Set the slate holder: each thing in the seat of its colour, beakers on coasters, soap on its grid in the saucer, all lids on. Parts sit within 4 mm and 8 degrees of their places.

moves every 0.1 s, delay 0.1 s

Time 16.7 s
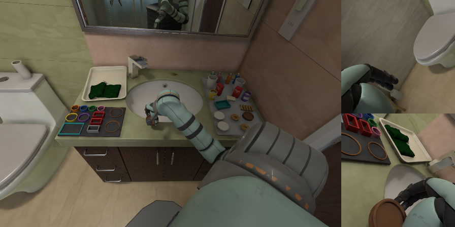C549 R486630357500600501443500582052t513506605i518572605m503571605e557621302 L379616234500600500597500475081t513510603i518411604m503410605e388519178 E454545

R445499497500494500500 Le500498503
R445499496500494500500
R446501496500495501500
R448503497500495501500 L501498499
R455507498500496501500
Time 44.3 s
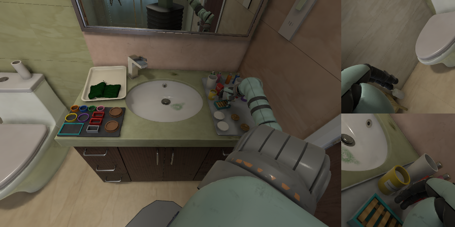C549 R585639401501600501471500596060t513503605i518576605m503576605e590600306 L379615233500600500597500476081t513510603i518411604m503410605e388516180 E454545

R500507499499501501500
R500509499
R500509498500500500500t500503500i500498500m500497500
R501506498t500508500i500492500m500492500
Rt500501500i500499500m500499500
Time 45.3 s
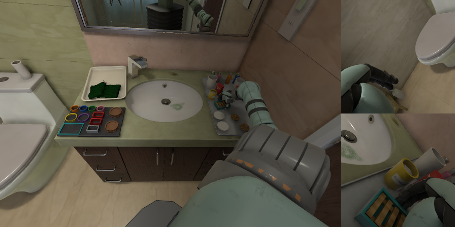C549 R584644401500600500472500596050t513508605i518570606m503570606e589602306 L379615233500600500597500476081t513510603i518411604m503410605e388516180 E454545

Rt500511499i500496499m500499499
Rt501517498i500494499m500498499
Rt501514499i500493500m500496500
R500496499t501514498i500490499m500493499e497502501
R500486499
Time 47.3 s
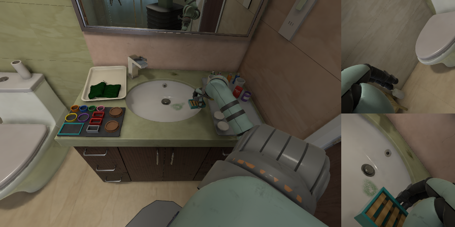C549 R544632388500600500478500597047t513509604i518569605m503569605e583609303 L379615233500600500597500476081t513510603i518411604m503410605e388516180 E454545

hold
hold
hold
R501499499
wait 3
B503503500
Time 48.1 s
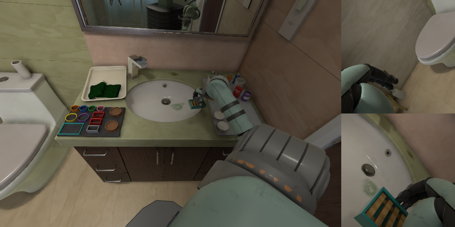C549 R544633388500600500478500597047t513509604i518569605m503569605e583609303 L379615233500600500597500476081t513510603i518411604m503410605e388516180 E454545

B511513500
B521525500
B528533500
B531535500
B528532500
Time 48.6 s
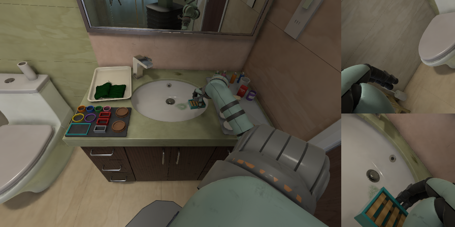C549 R543633388500600500478500597047t513509604i518569605m503569605e580609302 L378615233499600500597501476081t513510603i518411604m503410605e386516179 E454545

B520523500
hold
hold
hold
hold
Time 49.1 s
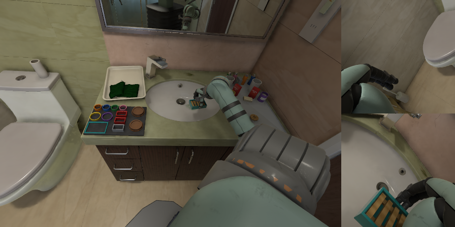C549 R546632388501600500478500597047t513509604i518569605m503569605e586608302 L381616233500600500597500475081t513510603i518411604m503410605e391516180 E454545

hold
hold
hold
hold
hold
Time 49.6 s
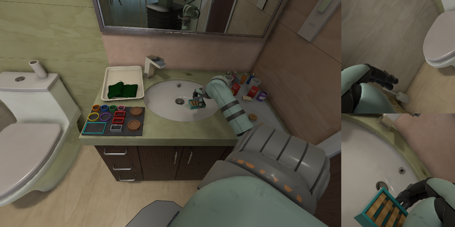C549 R545632388501600500478500597047t513509604i518569605m503569605e584609303 L379616234500600500597500476081t513510603i518411604m503410605e389516180 E454545

hold
R487498495
R471497491500501500500
R461496488
R454496486500502500500
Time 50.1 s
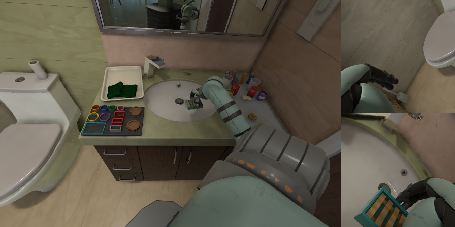C549 R538632386500600500478500598047t513509604i518569605m503569605e580610303 L379615234500600500597500476081t513510603i518411604m503410605e388516180 E454545

R450495484
R449495483500502501500
R448496483500503501500
R447496483
R447496483500502500500
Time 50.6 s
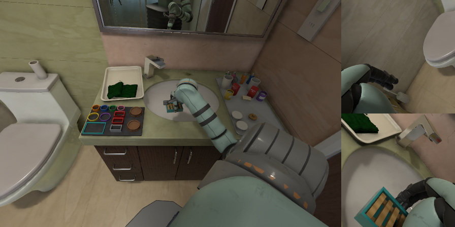C549 R511631378500600500482500598047t513509604i518569605m503569605e563616307 L379615233500600500597500476081t513510603i518411604m503410605e388516180 E454545

R447497483500503500500
R447496484
R447496483500502501500
R448496483500503501500
R448496483500503500500
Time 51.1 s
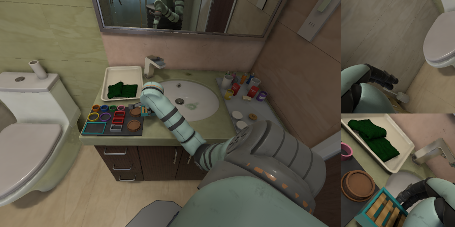C549 R482630369500600500487500599047t513509604i518569605m503569605e539620307 L379615233500600500597500476081t513510603i518411604m503410605e389516180 E454545

R448496483500502500500e461491504
R448496483500502501500e469485514
R448497484500502501500e469482515
R449499484500502501500e467479515
R449501484499502501500e468476516
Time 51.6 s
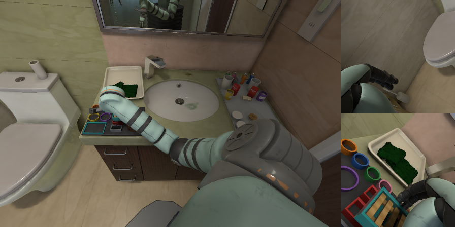C549 R452629360500600500492500600047t513509604i518569605m503569605e518614310 L379615233500600500597500476081t513510603i518411604m503410605e389516180 E454545

R450504485499502501500e467473516
R456508487500502501500e468475508
R465511489e472480500
R478514492499501501500e481487497
R490517496e490494498
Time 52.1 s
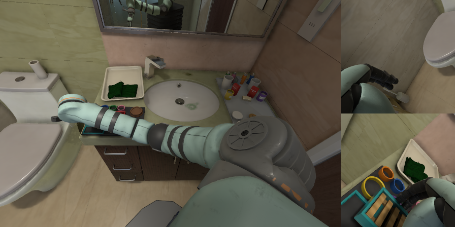C549 R426633353501600501496499600047t513509604i518569605m503569605e500601314 L379616233500600500597500476081t513510603i518411604m503410605e389516180 E454545

R497511499
hold
R502499500500500501500
hold
hold
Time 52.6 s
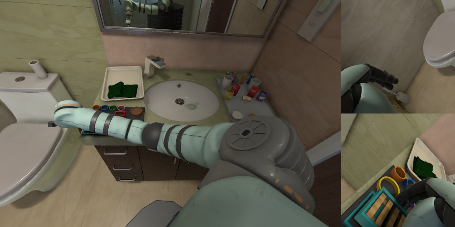C549 R423638352500600500497500600047t513509604i518569605m503569605e498600314 L379615233500600500597500476081t513510603i518411604m503410605e389516180 E454545

R502500500
R502503500
R502504500
R501503500
R501502500
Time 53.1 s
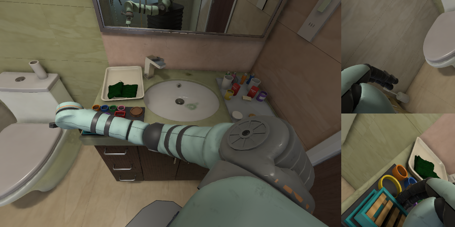C549 R423640352500600500497500600047t513509604i518569605m503569605e498600314 L379615233500600500597500476081t513510603i518411604m503410605e389516180 E454545

R501502499
R502502499
R502502500
R501502500500500499500
hold
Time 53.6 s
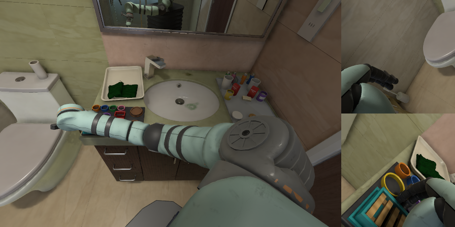C549 R423642352500600500497500600047t513509604i518569605m503569605e498601314 L379615233500600500597500476081t513510603i518411604m503410605e389516180 E454545

hold
Ri499492500m501495500
Rt500507500i499496500m500498500
R502499500t500499500i501500500m499500500
R502498500i501501500m500501500
Rt500498500i500501500m500502500
Rt500498500i500502500m500502500
R501496500t500497500i500503500m500503500
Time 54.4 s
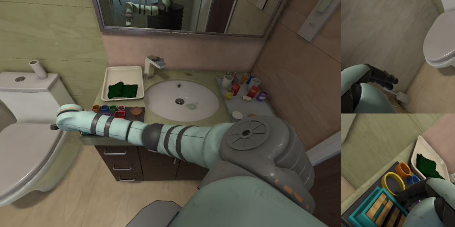C549 R423642352501600500497500600051t513507604i518571605m503571605e498600313 L379615233500600500597500476081t513510603i518411604m503410605e389516180 E454545

R502487500t500496500i500505500m500504500
R504478501t500498500i500502500m500502500
R513476508500501500500t500494500i499507500m500506500
R525477516500503500500
R536482522500504500500m500505500e523508512
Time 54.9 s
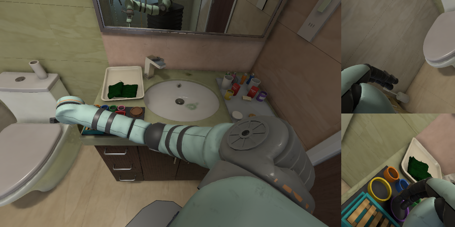C549 R427634354500600500498500600062t513502604i518577605m503577605e499601314 L380616233500600500597500476081t513510603i518411604m503410605e389516180 E454545

R545488527500505500500i500501500e529509514
R549493528500505500500e532510511
R550497526500506500500e533509509
R551498524500506500500e533508508
R551498523500506499500e534508506
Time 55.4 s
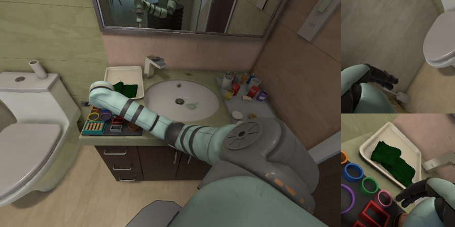C549 R451629368499600500507500600068t513499604i518580605m503580605e516607320 L379615233500600500597500476081t513510603i518411604m503410605e389516180 E454545

R552499521500506499500e534506505
R553499519500506500500
R554499517500507500500
R554499516500507499500
R554499513500507499500e536501500
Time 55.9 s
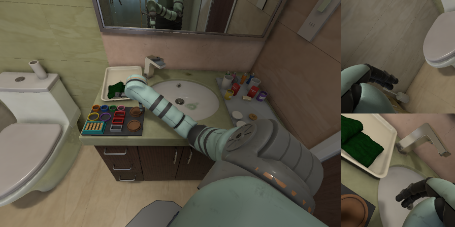C549 R480629379499600500519501598068t513499604i518580605m503580605e535611321 L379615233500600500597500476081t513510603i518411604m503410605e389516180 E454545

R555499511500507500500
R555498509500506500500
R556498507500506499500
R556499504500507499500
R555499502500507500500e537496489
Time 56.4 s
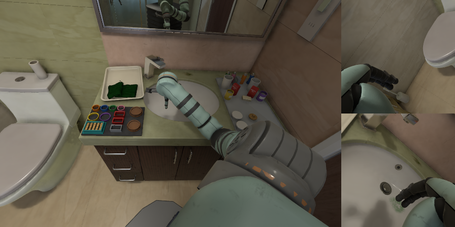C549 R511629385500600499531501595068t513499604i518580605m503580605e556611318 L379615233500600500597500476081t513510603i518411604m503410605e389516180 E454545

R555498499501507500500e538494487
R556498497501507499500e536494484
R556499495500507499500e535494482
R556499493500507499500
R555499491500506500500
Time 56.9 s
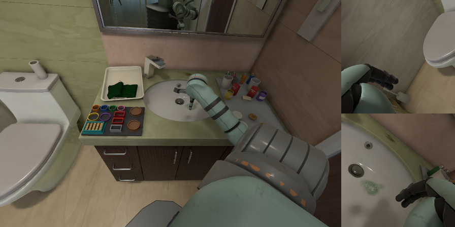C549 R541629384500600500543500590068t513499604i518580605m503580605e577608310 L379615233500600500597500476081t513510603i518411604m503410605e388516180 E454545

R554499489500506500500
R554499487500507499500
R554498485500506499500
R553499483500506500500e526488470
R553500481500506500500e524487469
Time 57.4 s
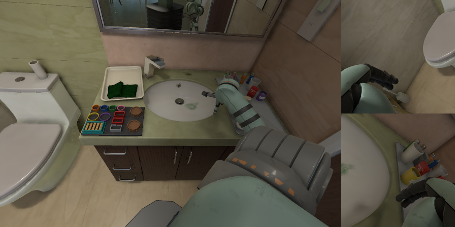C549 R571629377499600500553500585068t513499604i518580605m503580605e593604295 L379615233500600500597500476081t513510603i518411604m503410605e388516180 E454545

R552502479500506499500
R549505479500505499500
R543508480500504499500
R536512483500504500500
R523516488500503500500
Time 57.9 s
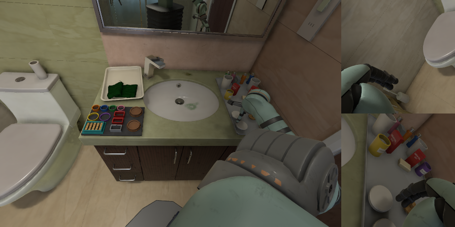C549 R597633367500600500561500579068t513499604i518580605m503580605e603598278 L379615234500600500597500476081t513510603i518411604m503410605e388516180 E454545

R511517494
R504511497
R501503499
hold
hold
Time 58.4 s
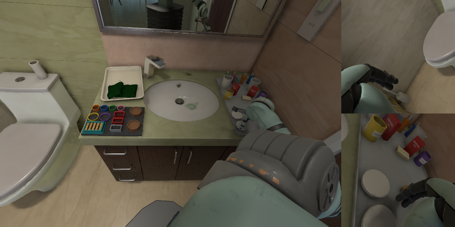C549 R602639365500600500562500578068t513499604i518580605m503580605e603599273 L379615234500600500597500476081t513510603i518411604m503410605e388516180 E454545

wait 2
R499504499
R498510500
R499512500
R500510499t500504500i500497500m500497500
R500505499t500509500i500492500m500492500
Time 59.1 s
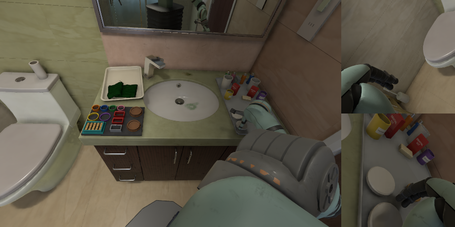C549 R602643365500600500563500578068t513499604i518580605m503580605e601600273 L379615234500600500597500476081t513510603i518411604m503410605e388516180 E454545

R500501499t500503500i500499500m500499500
Rt500506500i500497500m500498500
R500499499t500502500i500498500m500498500
Rt500505500i500496500m500495500
R501499500t500504500i500495500m500495500
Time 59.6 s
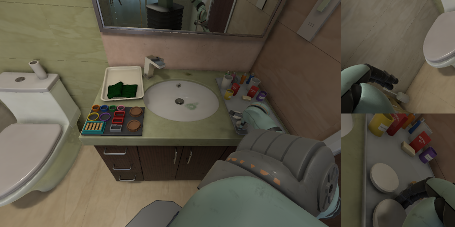C549 R601645365500600500562500578056t513506604i518574605m503575605e601601273 L379615234500600500597500476081t513510603i518411604m503410605e388516180 E454545

Rt499500500i500501500m500495500
Rt500504500i500499500m500499500
Rt500508500i500496500
Rt501512500i500494500m500498500
R500496499
R500485500i500493500m500496499
R501474504500499500500
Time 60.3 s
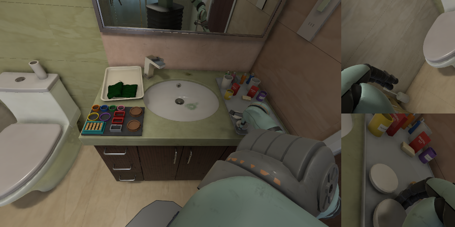C549 R602644365500600500562500578052t513508605i518573605m503573606e601601273 L379615234500600500597500476081t513510603i518411604m503410605e388516180 E454545

R501471518500496500500
R502475533500493500500
R503479544500491500500
R503481548500490500500
R502476545500490500500
